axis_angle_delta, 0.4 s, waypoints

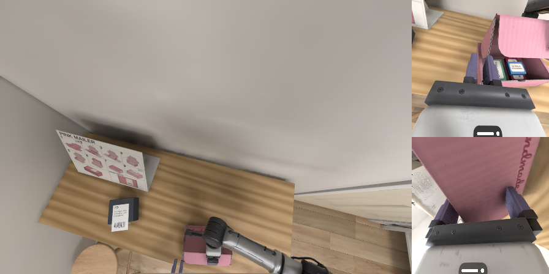R 43 -28 145, -47 3 -88, 88 -5 -47, 93. L -15 113 123, 96 -15 -22, -17 -98 -4, 15. Base. Head 0 69. Camera 216 0 977, 36 0 -93, 0 -100 0

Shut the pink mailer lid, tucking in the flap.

right position: -0.1 0.0 -0.2; rotation: -0.72 0.69 -0.07 0.2; gripper: 9.2
left position: 3.3 4.6 0.6; rotation: 0.35 0.63 -0.69 32.0
base: 0.0 0.0 0.0
head: -0.1 0.0
